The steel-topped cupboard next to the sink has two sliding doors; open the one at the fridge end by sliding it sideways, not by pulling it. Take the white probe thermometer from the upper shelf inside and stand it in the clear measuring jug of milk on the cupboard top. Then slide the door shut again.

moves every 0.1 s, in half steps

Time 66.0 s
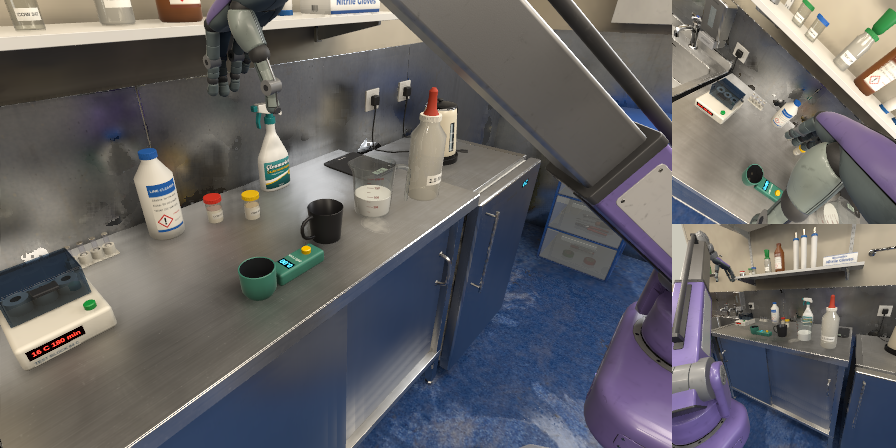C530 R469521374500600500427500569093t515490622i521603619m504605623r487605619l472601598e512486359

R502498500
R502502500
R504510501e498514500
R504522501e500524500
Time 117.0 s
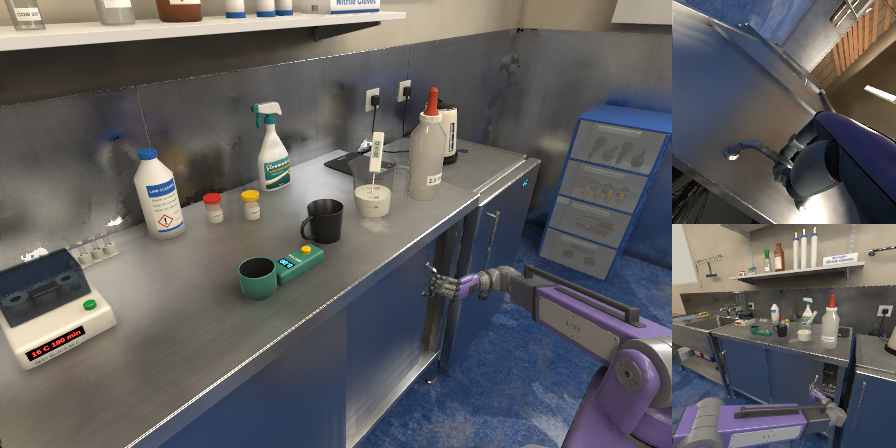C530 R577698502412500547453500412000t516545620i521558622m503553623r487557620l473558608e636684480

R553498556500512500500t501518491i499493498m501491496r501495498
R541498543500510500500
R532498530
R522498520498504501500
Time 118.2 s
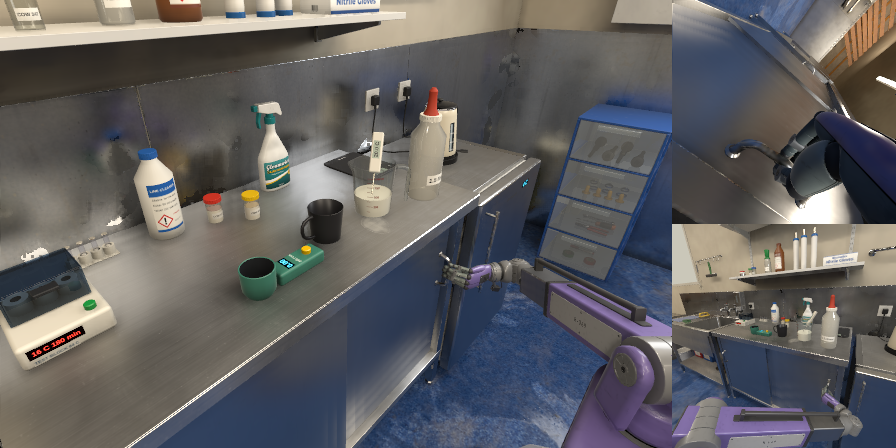C530 R590698515416500554446501416000t515546620i520558622m503553624r487557620l472558608e646684488

R510498509
Rt501516491
R510498509
Rt500515492i500490497m502489495
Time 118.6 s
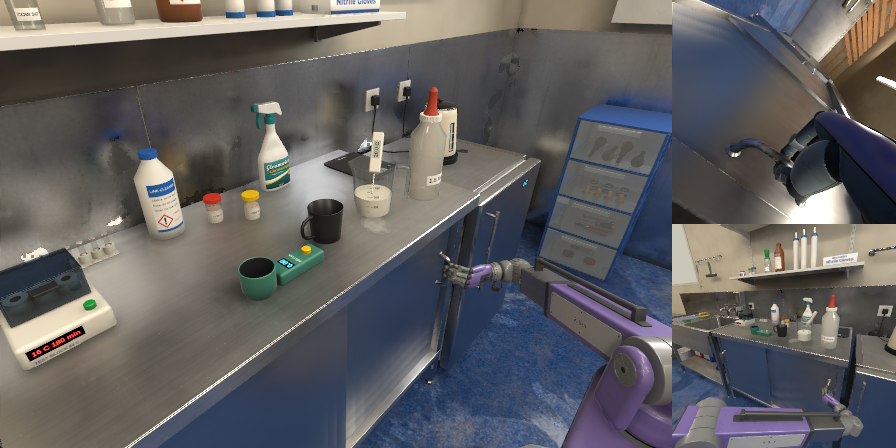C530 R590698515416500554446501416000t515547620i520560622m503555624r487559620l472559608e647685488

Rt503517490m502489495r501495498
hold
hold
R504500501t501510495i500494498m500493497r500497499l500499500
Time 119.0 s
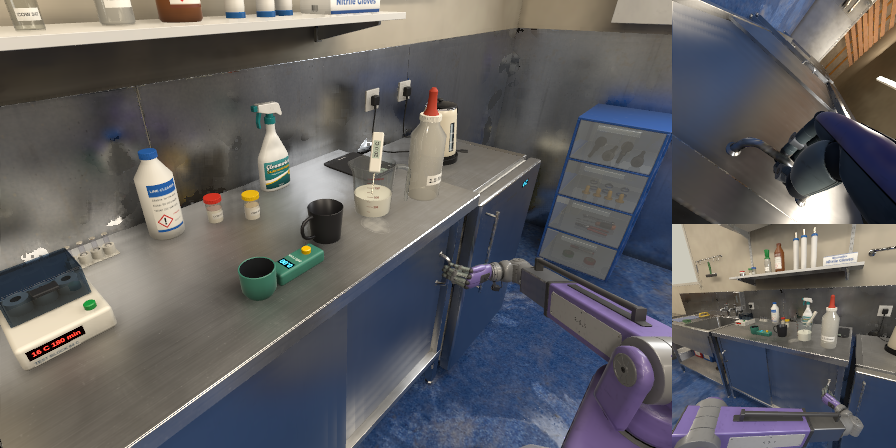C530 R590697516416500554446501416000t516548619i521560622m504555624r487560620l472559608e647685489

R499500496t500501500i500499500m500499500r500499500l500499500
R499498494t500499500i500501500m500501500r500501500l500501500
R501498496i500502500l500502500
Rt500500499m500501500r500502500l500503500
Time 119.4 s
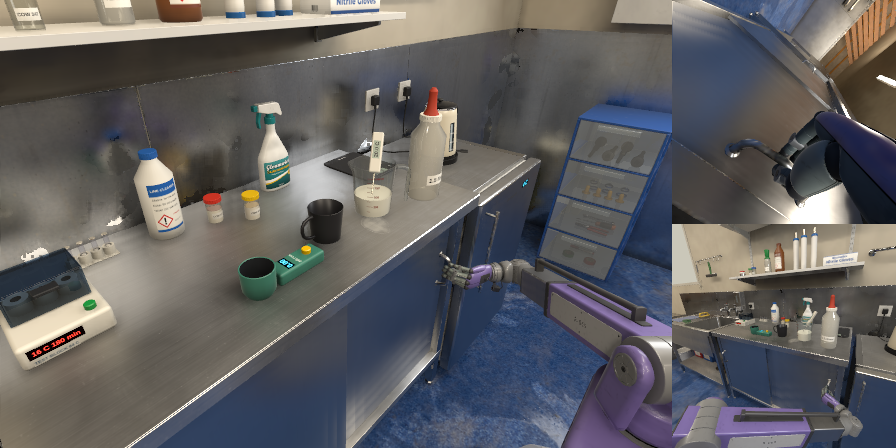C530 R590697515416500555445500416000t516544621i521561622m504556625r487560620l472560608e647684488

Ri500502500m500502500r500502500
Rt500497499i500505500m500504499r500504500l500504500
Rt499488500i500509500m500510499r500506500l500507500
Rt499482501i500511501m500511499r500507499l500508500
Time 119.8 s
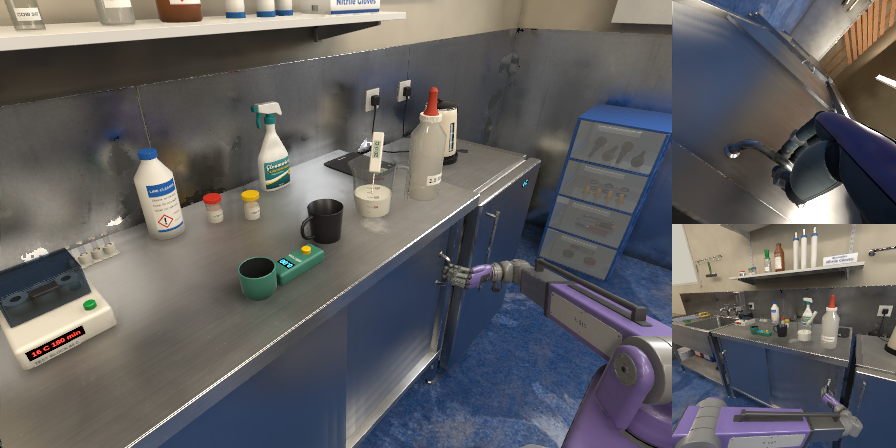C530 R590697515416500554446500416009t516540620i521566622m504561624r487564620l472565608e647685488

Rt499486502m500507499r500504499l500505500
Rt500494501i500503500
R500500498t500498501i500501500m500501500r500501500l500502500
R507500496t500497501i500502500m500503500r500503500l500504500
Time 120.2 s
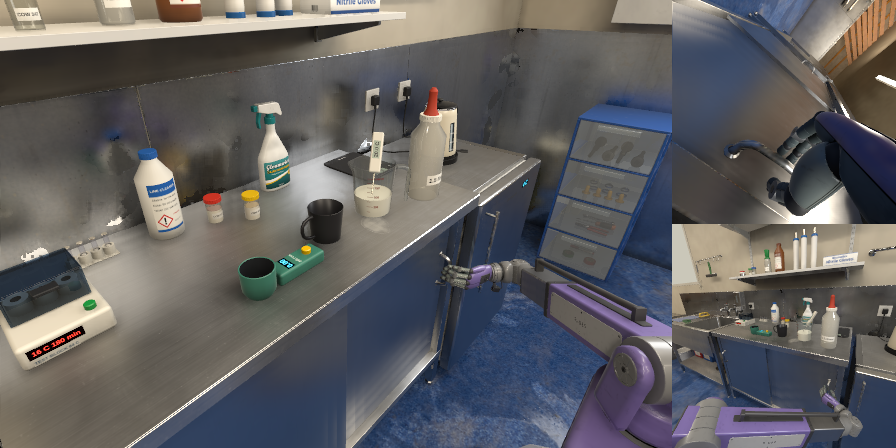C530 R590698515416500554446500416029t515527622i521573623m504568623r487569619l472570608e647685488

R515498489t500497500i500502500l500503500
R525498483i500501500
R534498477t500498500m500501500r500502500l500501500
R545500467t500495500i500503500m500504500r500505500l500504499
